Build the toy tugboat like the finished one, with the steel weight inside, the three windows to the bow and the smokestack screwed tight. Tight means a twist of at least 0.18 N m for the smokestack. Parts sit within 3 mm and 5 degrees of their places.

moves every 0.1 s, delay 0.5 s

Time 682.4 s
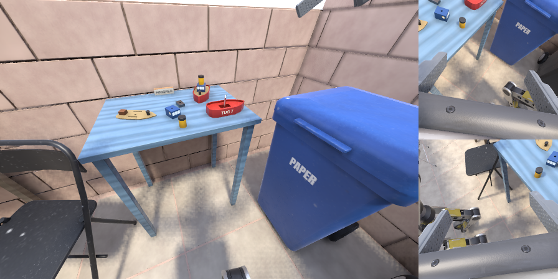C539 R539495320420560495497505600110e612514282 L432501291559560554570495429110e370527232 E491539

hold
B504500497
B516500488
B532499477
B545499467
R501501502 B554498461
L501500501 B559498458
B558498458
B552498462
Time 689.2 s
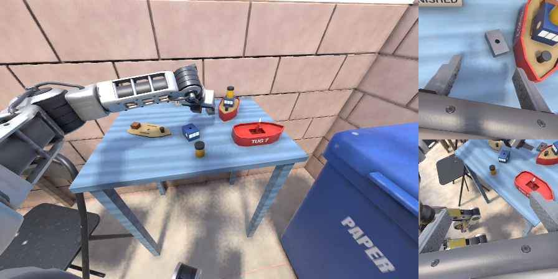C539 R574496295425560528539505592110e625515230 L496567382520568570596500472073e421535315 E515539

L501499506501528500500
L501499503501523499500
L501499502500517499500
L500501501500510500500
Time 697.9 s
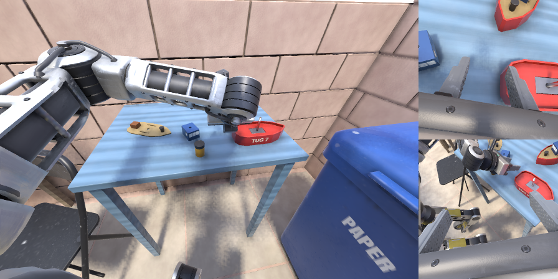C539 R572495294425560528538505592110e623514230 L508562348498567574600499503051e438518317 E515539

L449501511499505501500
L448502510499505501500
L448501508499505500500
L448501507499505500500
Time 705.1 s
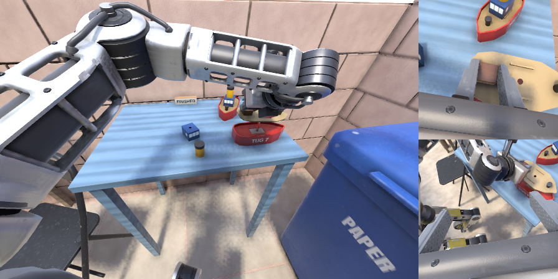C539 R574495295425560528539505592110e625515231 L530551350481562576598510516027e469508312 E515539

L501505499
L502505499
L501506500
L501505500
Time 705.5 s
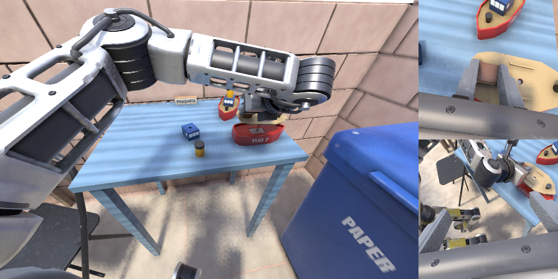C539 R574495295425560528539505592110e625515231 L530553350481562576598510516027e469510312 E515539

L500505500499500499500
L500506500499500498500
L499506500500500497500
L499506500500500497500
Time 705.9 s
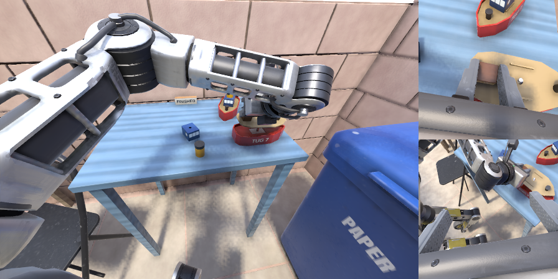C539 R574495295425560528539505592110e625515231 L531556349481562576598511516027e470511313 E515539

L499506500499500497500
L499505500499501497500
L499505500500501496500
L500506500500500496500
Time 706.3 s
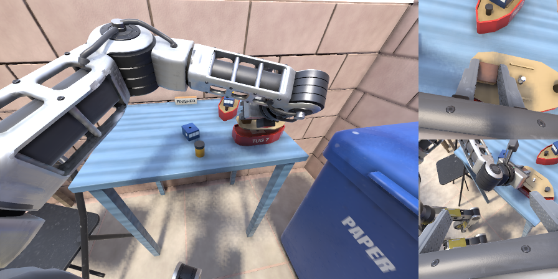C539 R574495295425560528539505592110e625515231 L531559349482563575598509516027e470512313 E515539

L500506501499500497500
L499506501499500498500
L499505500500500498500
L500503500
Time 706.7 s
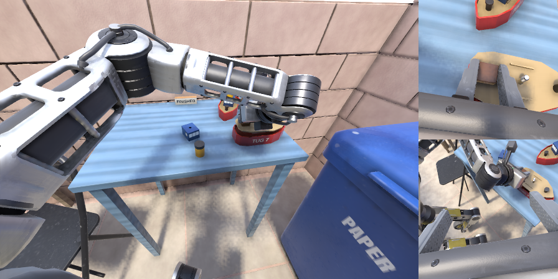C539 R574495295425560528539505592110e625515231 L530561349486565575599504515027e468513314 E515539

hold
L500500500
hold
hold
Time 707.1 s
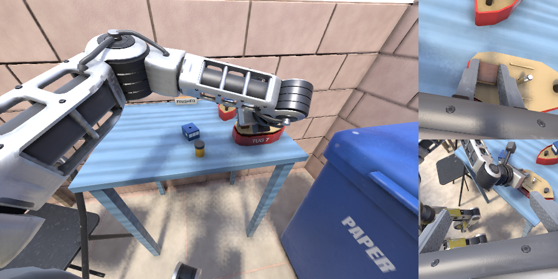C539 R574495295425560528539505592110e625515231 L530563350488566574599501515027e466515315 E515539

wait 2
L500501500
L500503500
L500504500
L500504499
L500503499
L500503500499500500500
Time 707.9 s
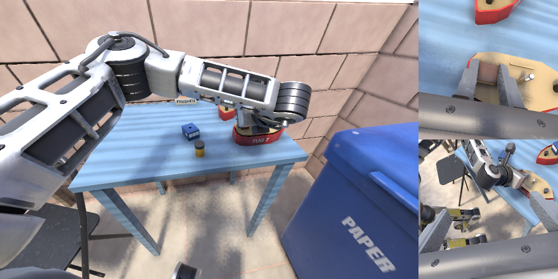C539 R574495295425560528539505592110e625515231 L530564350489566575599500515027e466515315 E515539

L500504501497500500500
L500505501495499499500
L500504501495500499500
L500503500497500499500
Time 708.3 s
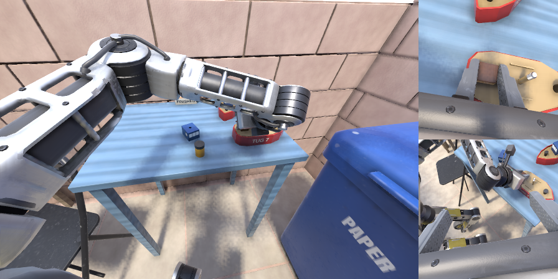C539 R574495295425560528539505592110e625515231 L530566349489566575599500515027e466516316 E515539

hold
hold
L500501501499500500514
hold
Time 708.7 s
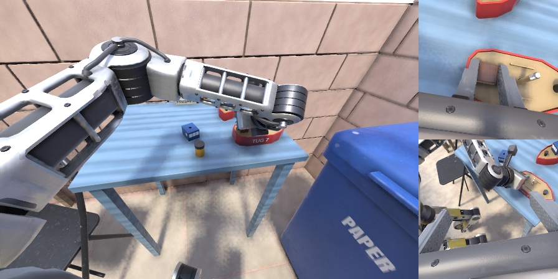C539 R574495295425560528539505592110e625515231 L530567350489569572599500516027e465517316 E515539

L500500500500500500500
hold
L500498499
L501493493
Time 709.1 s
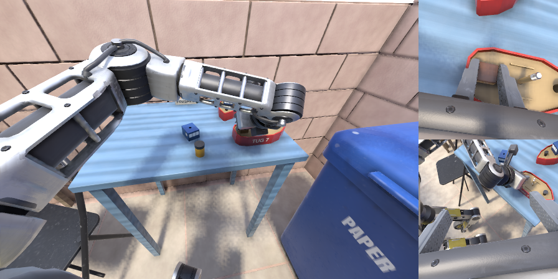C539 R574495295425560528539505592110e625515231 L530568350489571570599500515027e465518316 E515539

L500486486500502500500
L488482485500508500500
L472483490500516500500
L460490498500525500500
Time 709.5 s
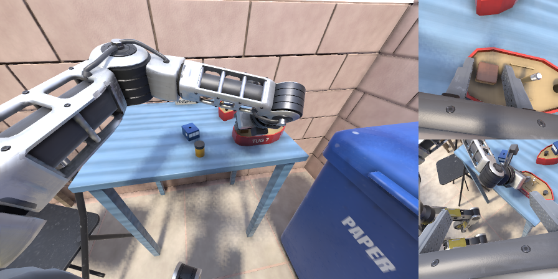C539 R574495295425560528539505592110e625515231 L530568350489571570599500516041e465518316 E515539

L455497505500531500537
L454502509499533500500e407508486
L454504509499533501500
L454504508500533501500
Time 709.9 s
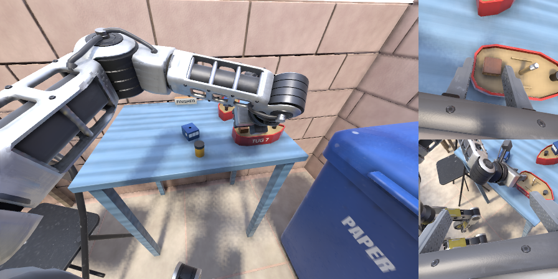C539 R574496295425560528539505592110e624515231 L527562345495571570600500507041e461515316 E515539

L454504508500533500500e427517457
L458502507500529500500e445514459
L465500506501524499500e462511466
L474501504501519500500e477509477
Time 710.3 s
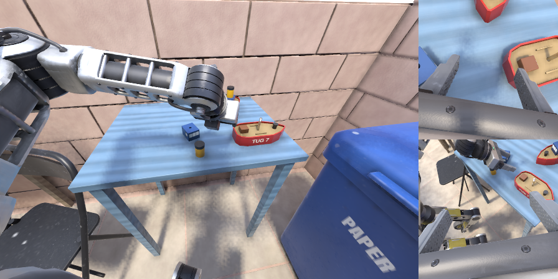C539 R574495295425560528538505592110e625515231 L508561347526571565593500463078e427515315 E515539

L481501504501514500500
L488501502500509500500
L493501501500505500500
hold
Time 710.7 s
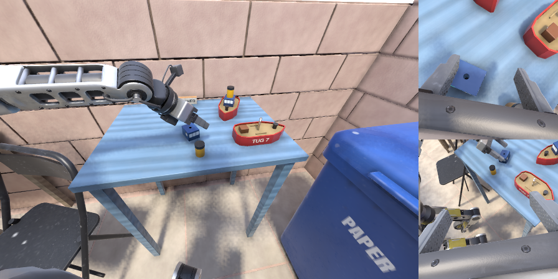C539 R574495295425560528539505592110e625515231 L490563350552571548568500427078e396522299 E515539

hold
L500500500
hold
L500501500
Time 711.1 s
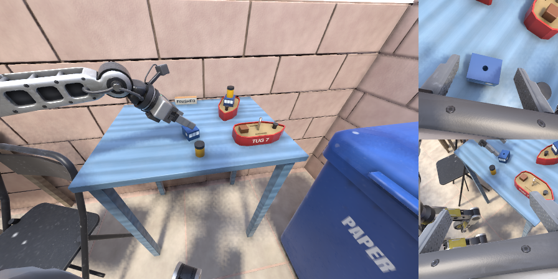C539 R574495295425560528539505592110e625515231 L482563351560570538554500416078e389525292 E515539

L503508502
L506516503
L507520504
L507519504
L506514503
L504509502
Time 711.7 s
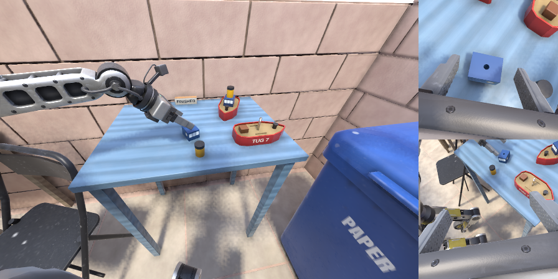C539 R574495295425560528539505592110e625515231 L482563351560570538553500415078e388525291 E515539

hold
hold
L500500500
L500501500500500501460
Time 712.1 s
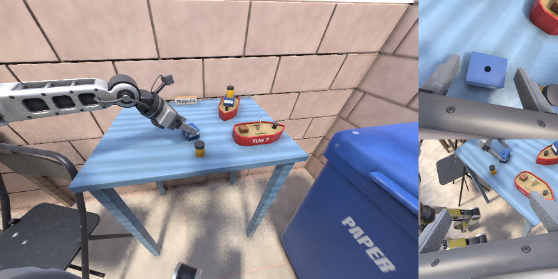C539 R574495295425560528539505592110e625515231 L485570353560571537553500415078e391527294 E515539

L500501500500500501460
L500500501500500500460
L500500500500500500460
L500500500500500500490
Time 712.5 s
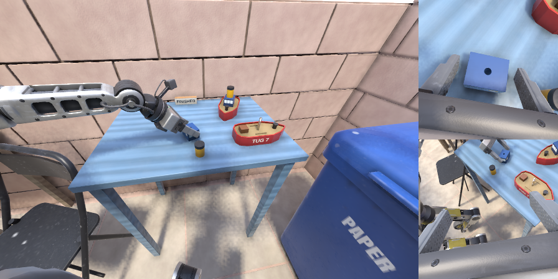C539 R574495295425560528539505592110e625515231 L486573353560571538553500415078e391527295 E515539

L500500500500500500490
L500500500500500500490
hold
hold
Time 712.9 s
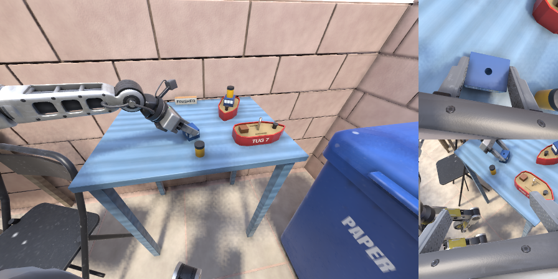C539 R574495295425560528539505592110e625515231 L486573354560571538553500415053e392527296 E515539

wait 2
L502490500500499500500
L507480500500497500500
L519472501500489500500
L531471501500480500500
L539472501500475500500e539472528
L541475501500474499500e550470529
